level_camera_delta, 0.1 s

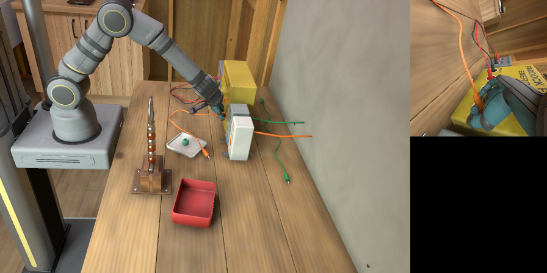R 113 595 958, 50 87 2, -5 0 100, 12, tips 14 22 91, 14 57 92, 6 36 63. Base. Camera 644, 5 58 81, 100 -8 0

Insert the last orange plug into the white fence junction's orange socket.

R468469498500500500502t500499500i500501500m500500500 B500500500
